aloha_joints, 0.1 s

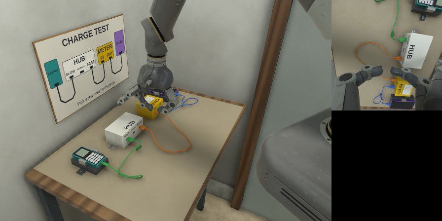R joints -32 40 -21 105 15 42 -53, 588 148 125, 4 4 -100, 80 60 5, 17, tips 0 -22 158, 30 125 157, 0 19 160, -30 125 157. Torso joints 849. Base. Camera -57 481 591, 73 -42 -54, -51 -86 0
[-0.555, 0.698, -0.371, 1.840, 0.255, 0.741, -0.922, 0.11, 0.000, -0.022, 0.158, 0.030, 0.125, 0.157, 0.000, 0.019, 0.160, -0.030, 0.125, 0.157, 0.849, 0.000, 0.000, 0.000]

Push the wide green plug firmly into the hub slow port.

[-0.480, 0.708, -0.251, 1.822, 0.194, 0.707, -1.206, 0.11, 0.000, -0.022, 0.158, 0.030, 0.126, 0.156, 0.000, 0.019, 0.160, -0.030, 0.124, 0.158, 0.850, 0.000, 0.000, 0.000]
